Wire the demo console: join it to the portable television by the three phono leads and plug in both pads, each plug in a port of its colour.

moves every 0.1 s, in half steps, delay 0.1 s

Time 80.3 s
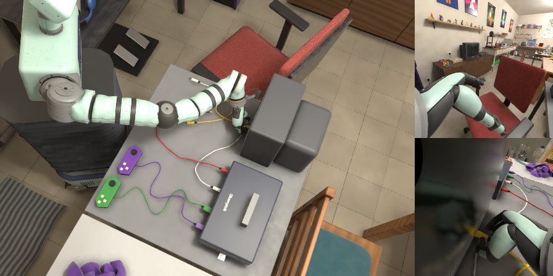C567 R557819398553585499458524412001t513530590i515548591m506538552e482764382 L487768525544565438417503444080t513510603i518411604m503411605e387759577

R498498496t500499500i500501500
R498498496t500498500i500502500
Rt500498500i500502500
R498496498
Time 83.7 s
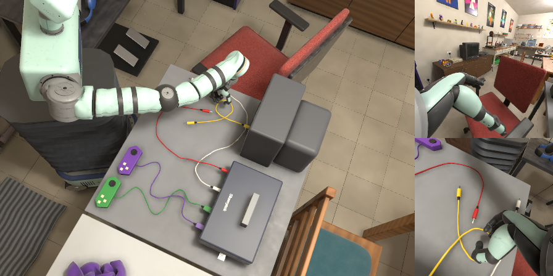C567 R532817421522584450426548547014t514521591i514558592m506537562e481762396 L487768525544565438417503444080t513510603i518411604m503411605e387759577

R451508489525556524500
R454504479525554526500
R458502466525554528500
R465498453523554530500
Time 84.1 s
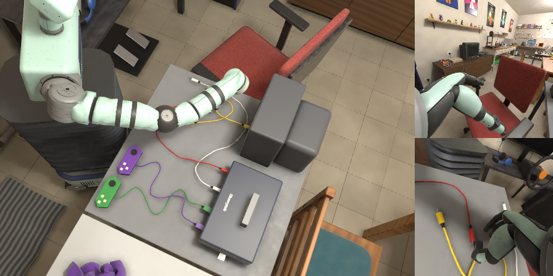C567 R520819419488593464447525581014t514521591i514558592m506537562e481767379 L487768525544565438417503444080t513510603i518411604m503411605e387759577

R472494449521550528500
R478492448517544524500
R483490454512536519500
R486490461510528515500
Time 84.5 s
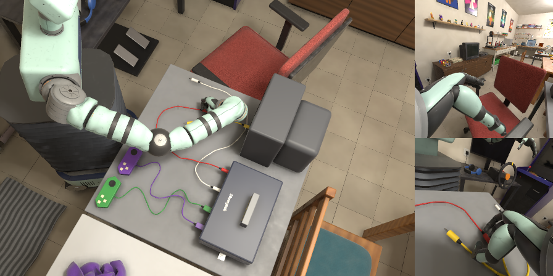C567 R514818410461591486477505597014t514521591i514558592m506537562e476771361 L487768524544565438417503444080t513510603i518411604m503411605e387759577

R491494475507516511500
R495496488503506506500
hold
R498498500
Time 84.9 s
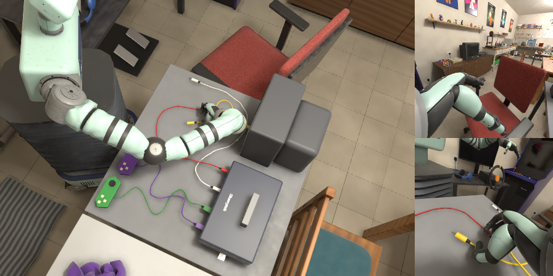C567 R513817406454589494488500599014t514521591i514558592m506537562e473772354 L487768524544565439417503444080t513510603i518411604m503411605e387759577

hold
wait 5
R498498500
hold
hold
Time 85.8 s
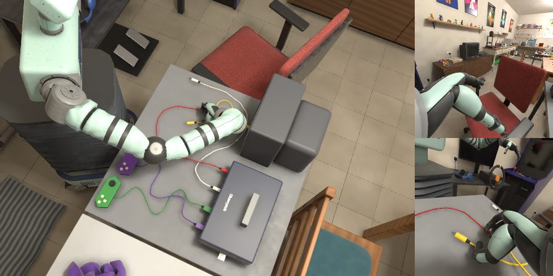C567 R513817406454589494487500599014t514521591i514558592m506537562e473772354 L487768524544565439417503444080t513510603i518411604m503411605e387759577

hold
R483506496500502500500t500501499i500499499
R469518495500502502500t500504499i500496499m500500499
R463530494500502504500t500503500i500497500m500500501
R461536492500502504500t500501500i500499500e482518478
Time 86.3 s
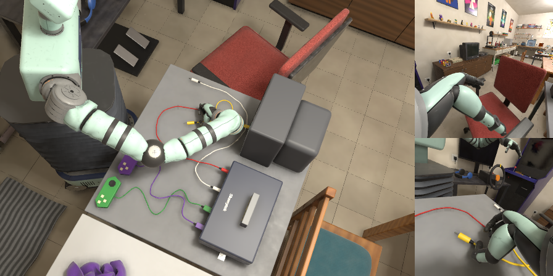C567 R510820406454588494488500599013t514522590i514557591m506537562e471774352 L487768525544565438417503444080t513510603i518411604m503411605e387759577

R473532495t500503499i500497499m500500498
R488524497t500499500i500499500m499500500
R494512499t500501499i500497499m500500499
Rt500500501i500500501m500500501
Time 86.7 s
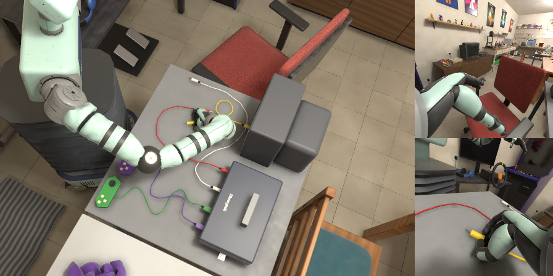C567 R504827405452588495489500599008t514525590i515554591m505537561e468777348 L487768524544565439417503444080t513510603i518411604m503411605e387759577

Rt500501500i500499500
Rt500501501i500498501m500500501
Rt500504500i500495500
hold
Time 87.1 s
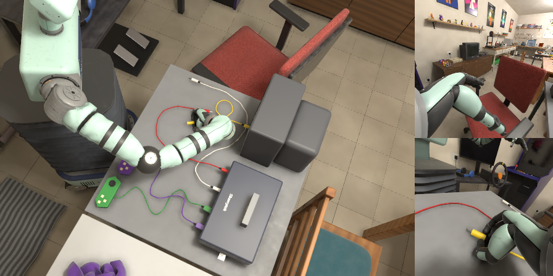C567 R504827405452588495489500599007t514525590i515553591m505536562e468777348 L487768524544565439417503444080t513510603i518411604m503411605e387759577

Rt500504500i500495500
Rt500500501i500497500
Rt500500499i500498499
Rt500501499i501497498m500500497
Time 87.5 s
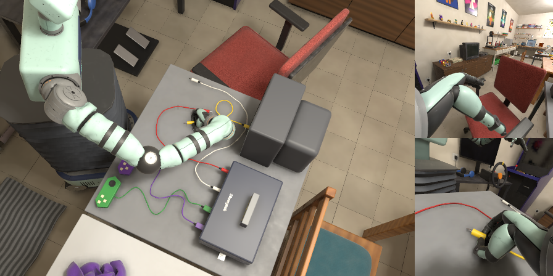C567 R504827405452588495489500599003t515527590i515549592m505536562e468777348 L487768524544565439417503444080t513510603i518411604m503411605e387759577

hold
Rt500504499i500496499
Rt500502500i500498500m500500497
hold
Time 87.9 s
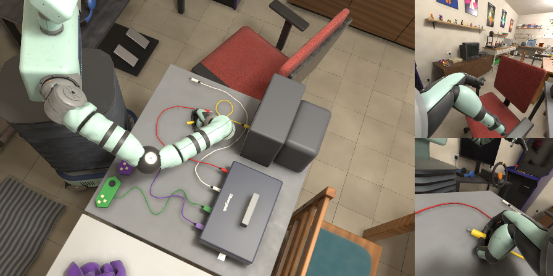C567 R504827405452588495489500599002t515527590i516548591m506536559e468777348 L487768524544565439417503444080t513510603i518411604m503411605e387759577

R498496500t500502499
R498488498t500504498i500497498m500500498
R500476498500500498500t500503499m500500498
R504466496499492490500i500498499m500501498
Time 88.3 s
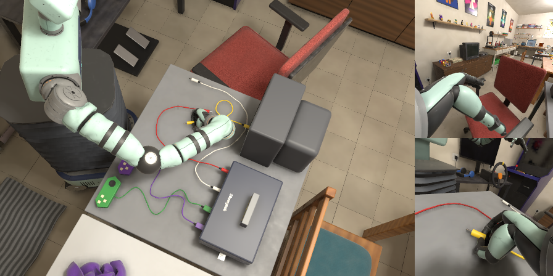C567 R504827405452588495489500599002t515527590i515548592m506536557e468777348 L487768524544565439417503444080t513510603i518411604m503411605e387759577

R507460493498482482500m500501500
R513468487497474472500t500502499
R518478482496466464500
R524482475494458460500
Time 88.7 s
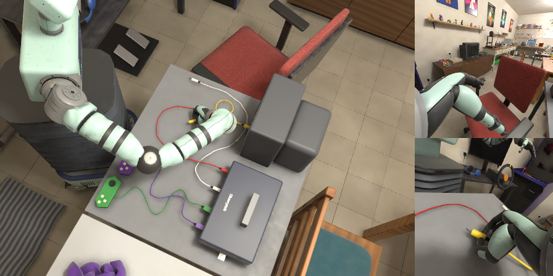C567 R507820403465593488478504597003t515528590i515548592m506537556e469773346 L487768524544565439417503444080t513510603i518411604m503411605e387759577

R525482469492454459500i501497499
R526484463488450459500t501503499
R526486459486448461500t501504499i501496498
R525486455484448465500t501505499i501495498m500500499
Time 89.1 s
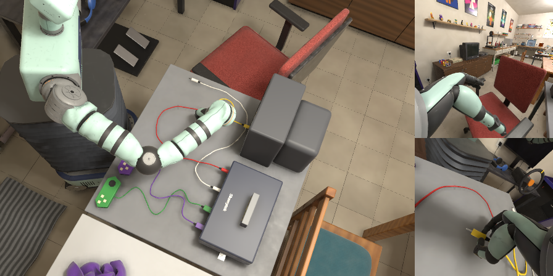C567 R514817396502597476449521584003t515527590i516548592m506537556e469769345 L487768524544565439417503444080t513510603i518411604m503411605e387759577

R523488451481448468500t501505498m500500498
R523492447477446472500t501506498i501494497
R518494446475444476500m500500498
R516494442474444481500
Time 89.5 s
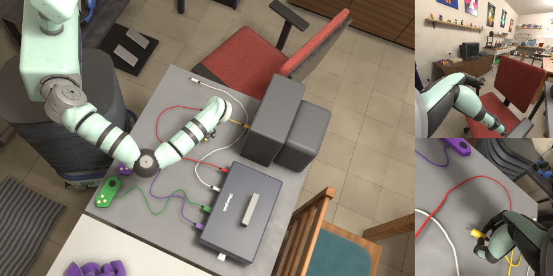C567 R521815385536589471429546553002t515528590i516548592m506537554e468768342 L487768524544565439417503444080t513510603i518411604m503411605e387759577

R512494442472444485500
R508494443471444491500
R504494443470442497500
R500494446468444501500
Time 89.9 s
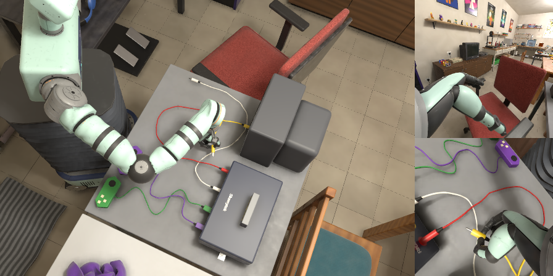C567 R525814373558578475421561508002t515528590i516547592m506537553e464768337 L487768524544565439417503444080t513510603i518411604m503411605e387759577

R499494448466444506500
R495494452467444510500
R493494454467446514500
R491490455468448519500i500495497
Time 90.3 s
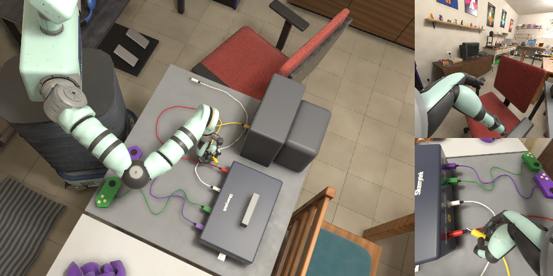C567 R525813362564575484426554459002t515528590i516547592m506537553e460767333 L487768524544565439417503444080t513510603i518411604m503411605e387759577

R488492459468448521500t501503498i500497498
R486492463470452523500i500496498
R484496465474458523500t501504498e485506488
R489514471478468520500t500505498i501495498
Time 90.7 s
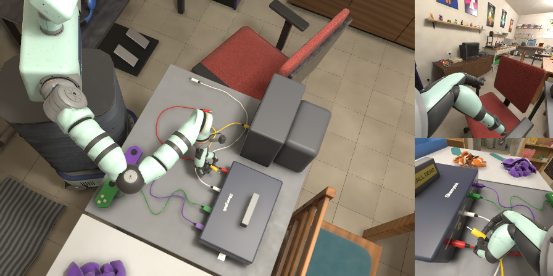C567 R522812353556582489443529423002t516528590i515548592m506537553e457766329 L487768524544565439417503444080t513510603i518411604m503411605e387759577

R495534476484476516500t500503499i501497499
R504532483491486509500t499503499m500500501
R511520491m500500502
R508508495
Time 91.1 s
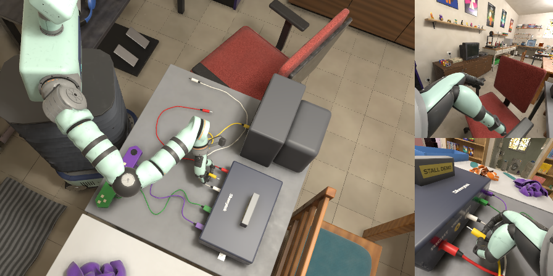C567 R522818348548587489457512411003t516527590i516548592m506537553e454771328 L487768524544565439417503444080t513510603i518411604m503411605e387759577

R500500498i500497498
Rt500503499
Rm500500501
hold
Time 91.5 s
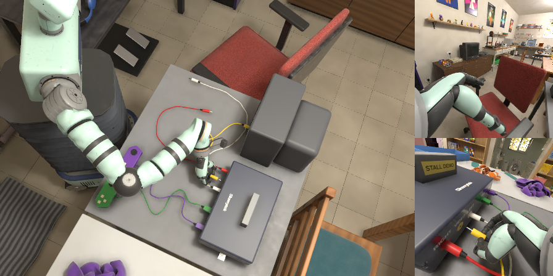C567 R523819347548587489457512411003t515527590i516548592m506537555e454772329 L487768524544565439417503444080t513510603i518411604m503411605e387759577

hold
hold
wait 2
R500496500
hold
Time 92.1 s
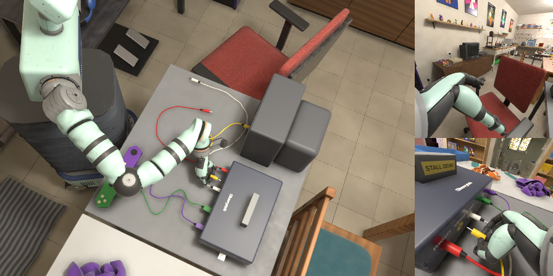C567 R523819347548587489457512411003t515527590i515548592m506537556e454772329 L487768524544565439417503444080t513510603i518411604m503411605e387759577

R498496500
hold
hold
hold
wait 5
